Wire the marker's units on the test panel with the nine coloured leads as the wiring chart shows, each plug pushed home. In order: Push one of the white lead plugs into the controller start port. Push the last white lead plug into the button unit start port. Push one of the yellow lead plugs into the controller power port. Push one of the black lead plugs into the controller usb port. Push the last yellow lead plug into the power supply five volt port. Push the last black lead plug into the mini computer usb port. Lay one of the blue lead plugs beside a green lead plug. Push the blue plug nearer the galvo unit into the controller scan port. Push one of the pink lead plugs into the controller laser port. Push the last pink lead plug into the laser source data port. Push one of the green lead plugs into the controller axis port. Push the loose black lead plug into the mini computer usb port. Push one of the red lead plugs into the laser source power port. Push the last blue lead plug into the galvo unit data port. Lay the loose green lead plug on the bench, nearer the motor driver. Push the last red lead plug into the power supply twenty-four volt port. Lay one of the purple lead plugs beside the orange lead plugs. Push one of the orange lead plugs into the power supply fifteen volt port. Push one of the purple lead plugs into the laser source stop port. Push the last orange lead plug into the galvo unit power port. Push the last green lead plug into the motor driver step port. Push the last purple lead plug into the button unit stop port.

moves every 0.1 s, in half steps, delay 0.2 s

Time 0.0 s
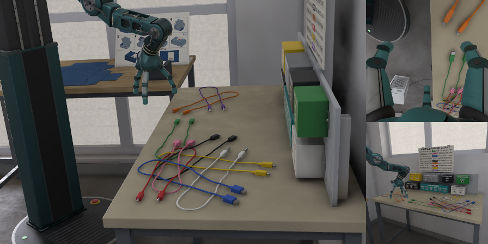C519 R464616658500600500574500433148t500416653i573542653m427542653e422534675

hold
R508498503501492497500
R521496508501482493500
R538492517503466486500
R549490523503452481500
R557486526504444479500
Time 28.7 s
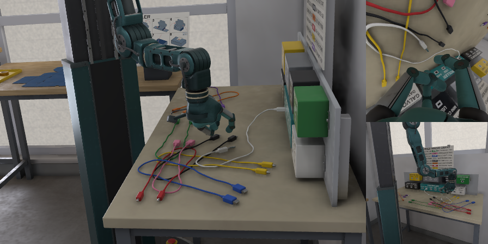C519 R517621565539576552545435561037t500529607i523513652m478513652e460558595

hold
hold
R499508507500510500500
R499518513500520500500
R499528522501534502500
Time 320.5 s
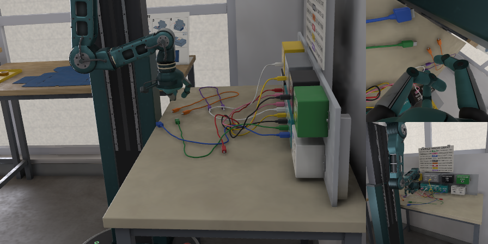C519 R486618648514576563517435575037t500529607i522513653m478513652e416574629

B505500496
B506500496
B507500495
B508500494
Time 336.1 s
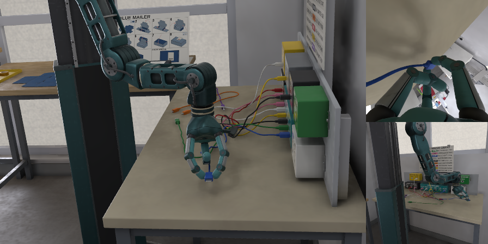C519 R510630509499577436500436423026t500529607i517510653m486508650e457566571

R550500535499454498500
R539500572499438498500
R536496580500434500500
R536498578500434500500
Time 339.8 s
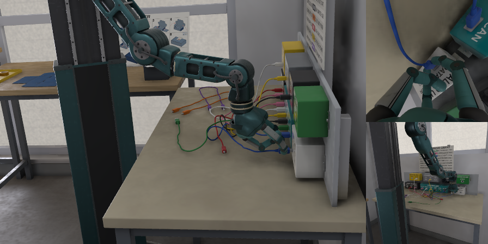C519 R557631546566575497575434499026t500529607i517510652m486508650e473558573

hold
R502500499500500500500
hold
hold
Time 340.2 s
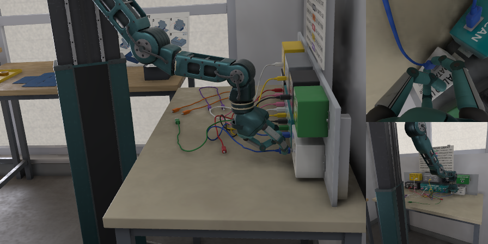C519 R557631546566575497575434499026t500529607i517510652m487508650e474558573

hold
R503500501
hold
R504500500
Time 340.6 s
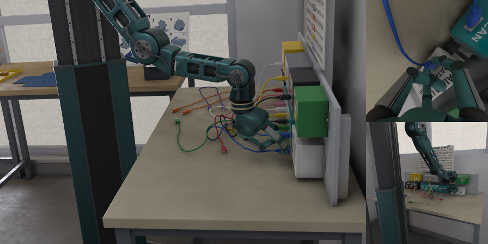C519 R557631546566575497575434499026t500529607i517510652m486508650e473558573

R515500500499500498500
R525498498
R531496496
R533496495
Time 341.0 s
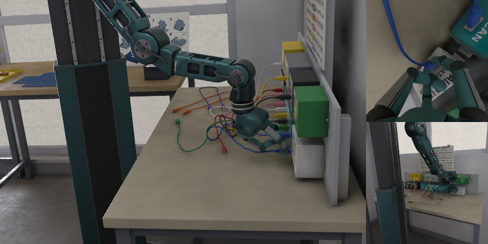C519 R557631546566575497575434499026t500529607i517510652m487508650e475557572

hold
R523498499
R519498498
R515498500
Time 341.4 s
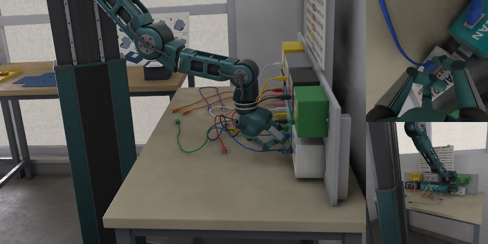C519 R559631546566575497575434499026t500529607i518510652m487507649e477555572

R513498501
hold
hold
hold
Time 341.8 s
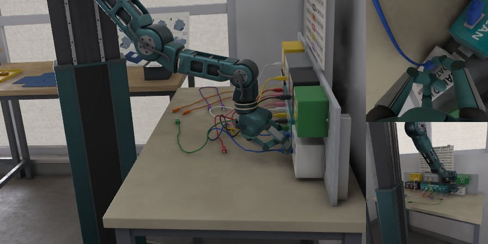C519 R559631546566575497575434499026t500529607i518510652m487507649e476556572

R505498502
R499498503
R497498503
hold
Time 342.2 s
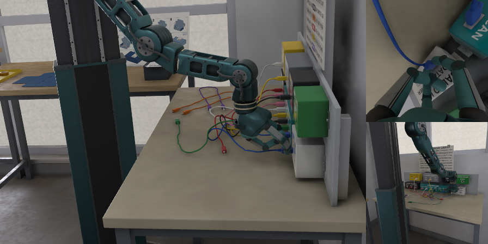C519 R559631546566575496575433499026t500529607i517510652m487508650e476556572

hold
Ri500500499m500500498
Ri507504500m491505498
Ri509505500
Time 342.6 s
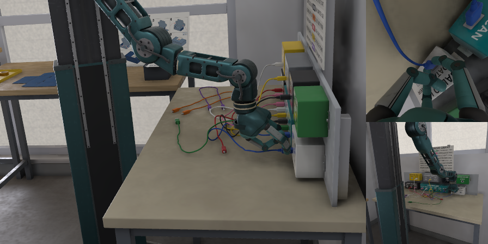C519 R558631546567575496575433499027t500529607i518510652m486508650e475557573

Ri509505500m491505498
Ri501501500m493504502
Ri497498500m498501504
R499502498m501499504
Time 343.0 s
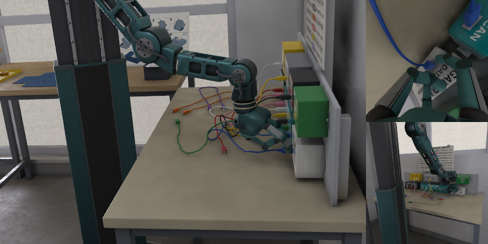C519 R558631547567574497575433499040t500529607i526515652m478513647e475558573

hold
Rm502499501
hold
hold
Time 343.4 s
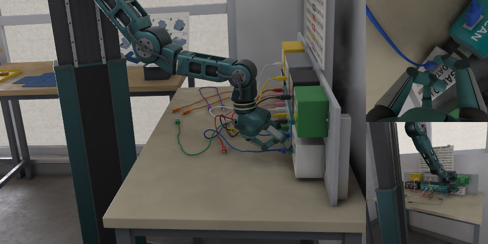C519 R558631546567574497574433499038t500529607i522513652m477513652e475558573

hold
R492486501
R478472505
R450464510500498500500
R423462518500496500500
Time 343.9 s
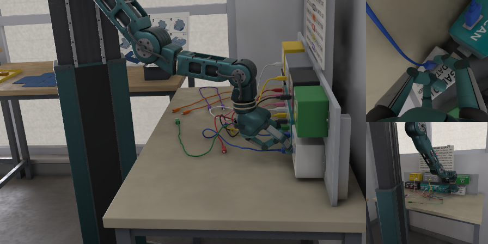C519 R557629546567575497575433499037t500529607i522513652m478513652e471560574

R397468529501490502500
R384478539503484503500
R383484548503478503500
R388488559502472504500
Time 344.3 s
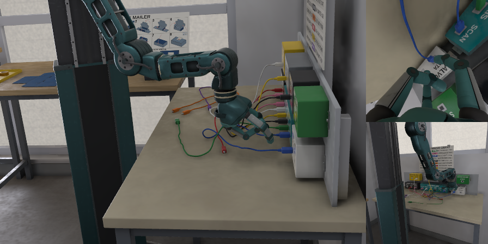C519 R540622551566575500575434503037t500529607i522513652m478513652e453570580

R407492579502458504500
R427496594501446502500
R442498605500438500500
R451500605500438500500
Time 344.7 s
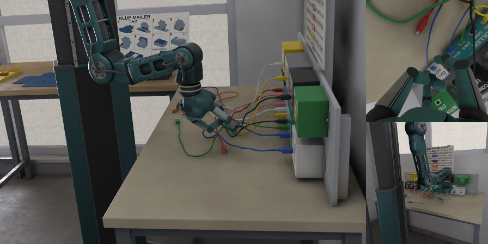C519 R518619565562577517574436521037t500529607i522513652m478513652e435574589

R463500587501448502500
R473500564503462501500
R483498538502476499500
R490500522502488499500
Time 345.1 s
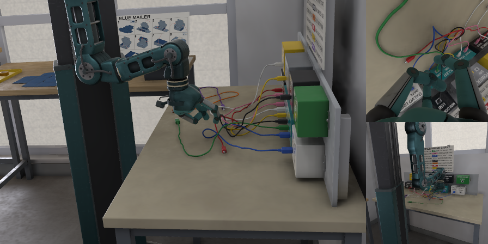C519 R508619585550577539560436548037t500529607i522513652m478513652e428575592

R498500510500494500500
hold
hold
hold
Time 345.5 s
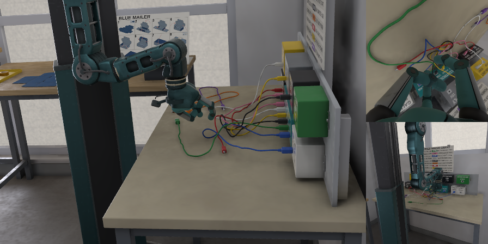C519 R506619590547577544555436553037t500529607i522513652m478513652e427575593

hold
R490500522500488500500
R479502548500474500500
R468504579500456500500
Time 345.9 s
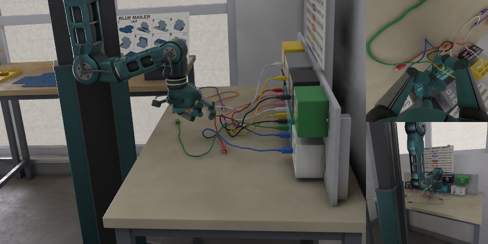C519 R506619591545577546554436555037t500529607i522513652m478513652e426575593

R461504602500444500500
R456504612502438499500
R457504614502438499500
R458504616503438501500
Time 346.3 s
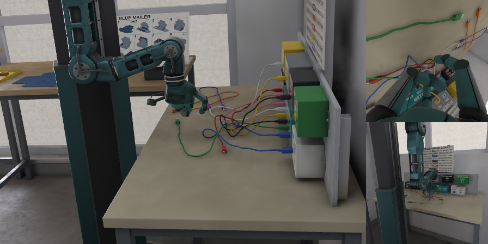C519 R497620611526577559530436571037t500529607i522513652m478513652e422574593

R459504613501438502500
R466502593500448500500
R475502569502464499500
R486500543503478501500
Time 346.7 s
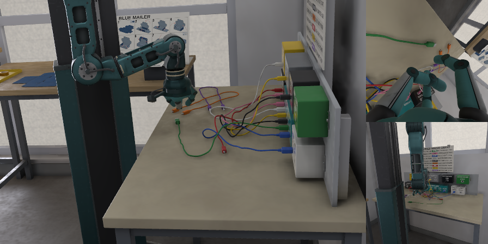C519 R487621634499577564499436577037t500529607i522513652m478513652e425575592

R492500523503488501500
R498500510502494499500
hold
hold
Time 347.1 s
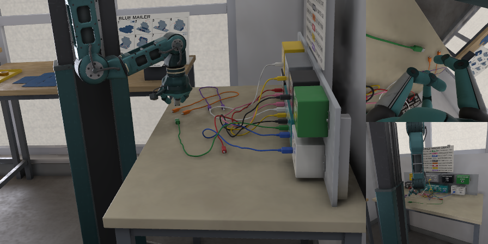C519 R485621640492576564490436576037t500529607i522513652m478513652e427575593

hold
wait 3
R500516500
R501534502
R502556504498500501500
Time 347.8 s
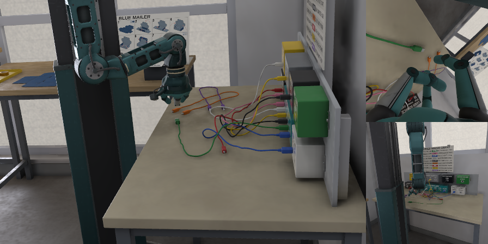C519 R485621640492576564490435576037t500529607i522513652m478513652e427575592

R504568505
R503562503
R501546502
R500528500
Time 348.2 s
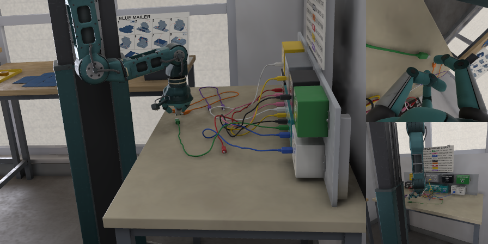C519 R486633641491577564490436576037t500529607i522513652m478513652e428575593

R499516498
hold
R500502500
hold
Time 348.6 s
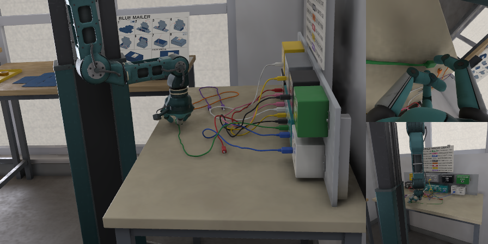C519 R486639641491577564490436576037t500529607i522513652m478513652e428575593

hold
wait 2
Ri490494501m510494501
Ri484491494m516491494
Ri482490492m517490493
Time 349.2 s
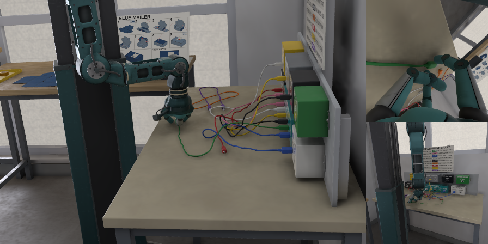C519 R486639641491577563490436576035t500529607i521512653m479512653e428575593

Ri481489489m518490489
Ri482489488m518490488
hold
hold
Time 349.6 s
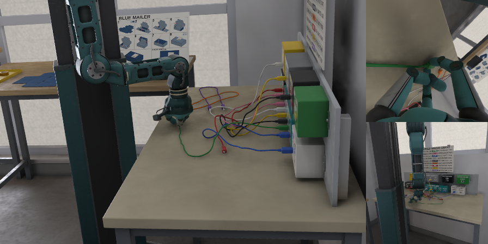C519 R486639641491577563490436576023t500529607i514508651m487508650e428575593

hold
hold
R498474496500502500500
R499452487500510500500
R498454464500532500500
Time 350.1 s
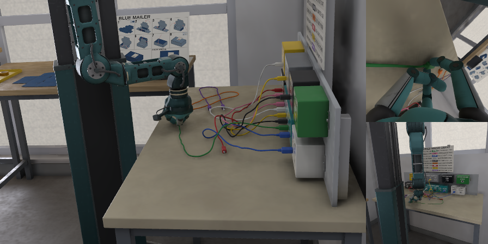C519 R486639641491577563490436576023t500529607i513508651m487508650e428575593

R496468441500552500500
R494474431500560500500
R496476430502562499500
R499476431500564500500
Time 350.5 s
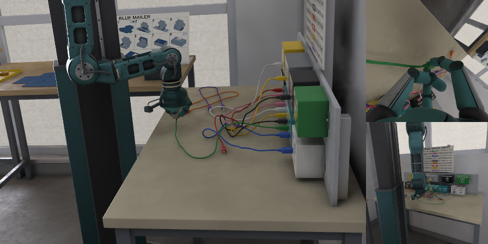C519 R486629630512577563515436576023t500529607i513508651m487508650e418574590

R500476433500564500500
R499476435500562500500
R498478434500562500500
R501480430500564500500
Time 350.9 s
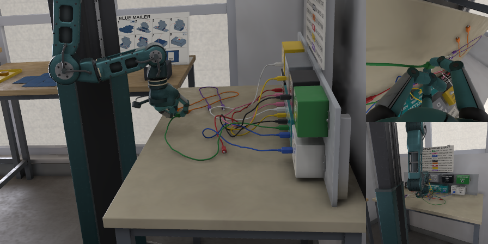C519 R486624615539577551547436561023t500529607i513508651m487508650e406572591

R501482426500564500500
R500484419501562497500
R503486414501562497500
R505488409501564497500
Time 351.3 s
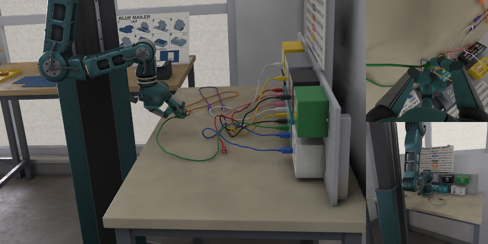C519 R487620599558576529568435533023t500529607i513508651m487508650e400570596

R504490407499564498500
R506490406498564496500
R508488407498562496500
R508488407499562498500
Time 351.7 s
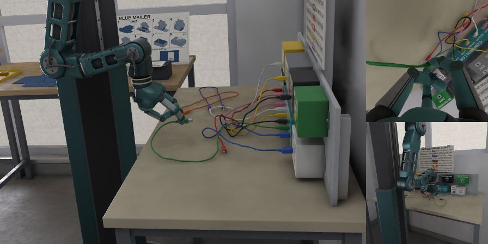C519 R489617579567575499575433499023t500529607i513508651m487507650e402570602

R508490407499564498500
R509490405497564499500
R511488404497562497500
R514486396497560497500
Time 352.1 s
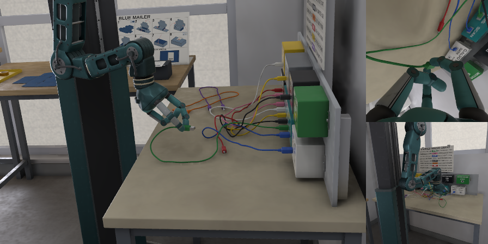C519 R491615558560573469565432466023t500529607i513508651m487507650e411572602

R517482386497558497500
R518476379497550497500
R517474377497540497500
R517472377495532498500
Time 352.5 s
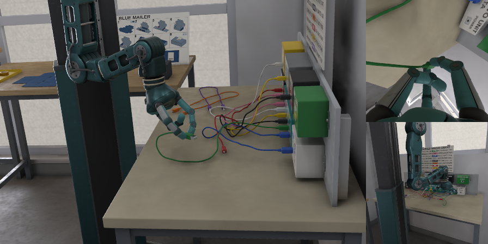C519 R494611534544571446545430445023t500529607i513508651m487507650e425575594

R517470377495526498500
R518470379495524498500
R518470379495524498500
R518470379495524498500
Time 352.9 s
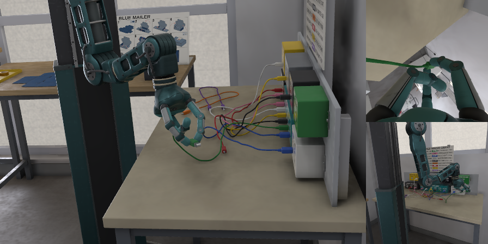C519 R498605508533569435531427439023t500529607i514508651m487507650e440573579

R517470377495524498500
R517470377495524498500
R516478389496526500500
R501516445503532501500
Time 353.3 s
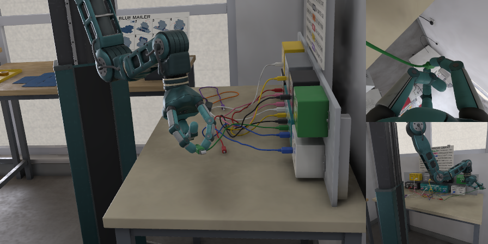C519 R501599481522566428519425437023t500529607i514508651m487507650e452565562

R483558512509536501500
R471586560512536502500
R466590579513534501500
R459588583513532499500
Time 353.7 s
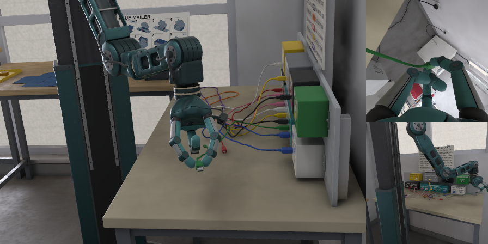C519 R499609479503569428503428431023t500529607i514508651m487507650e455563559

R452584581512532497500
R440578580510534498500
R437570577508532499500
R451560558504522498500
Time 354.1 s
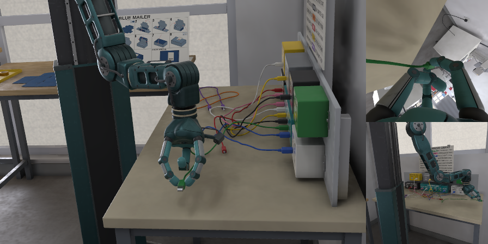C519 R490624494489575434488433426023t500529607i514508651m487507650e451567567

R471552534502514499500
R488538514
R497524503
hold
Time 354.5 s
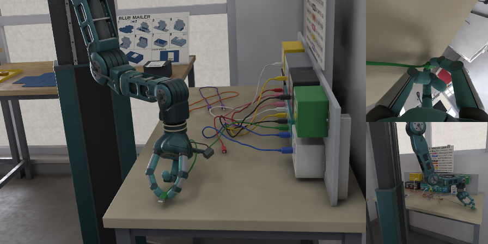C519 R480637505480576439476436427023t500529607i514508651m487507650e444571575

R499502498
hold
R500500500
hold
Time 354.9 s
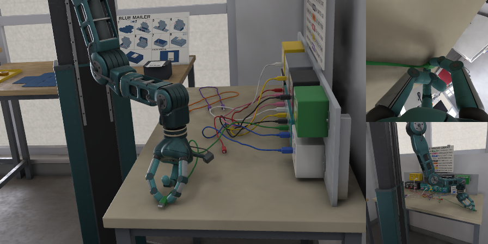C519 R480639504480577439476436427023t500529607i514508651m487507650e444571575

hold
Ri510506499m491505498
Ri509505498
Ri509505498m491505498
Ri508504501m491505501
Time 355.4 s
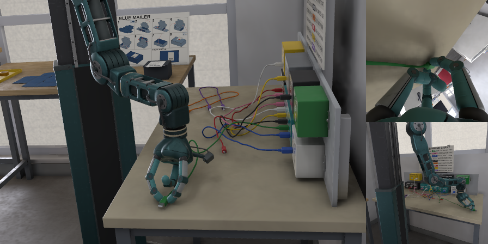C519 R480639504480577439476436427027t500529607i516509650m485509648e444571575

Ri502501503m496502503
Rm500500504
Ri498499502
Ri498499501
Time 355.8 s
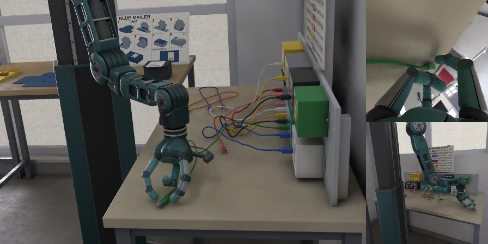C519 R480639504480577439476436427041t500529607i524514651m475514650e444571575

hold
hold
hold
R499498503511504495500
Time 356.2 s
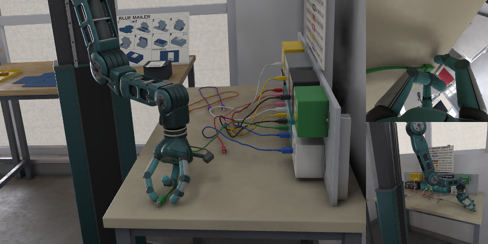C519 R480639504480577439476436427038t500529607i522513652m477513652e444571575

R495496504520510491500
R494494502524512490500m501500501
R494496502524510490500
R496496502518508492500
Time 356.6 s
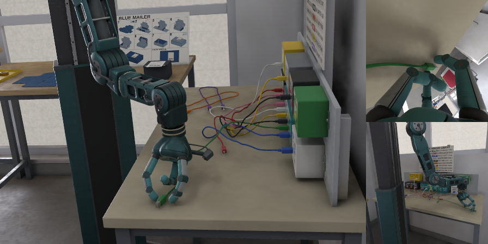C519 R479638505481584449469446422037t500529607i522513652m477513652e444570572

R497498503511504495500
R499500503506502498500
R500500500
hold
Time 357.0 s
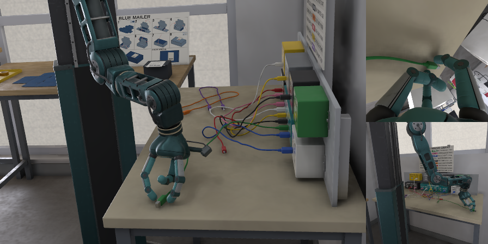C519 R479638506482589458464455418037t500529607i522513652m478513653e444569569

hold
hold
hold
Ri490494501m511494500
Ri484491494m517490493
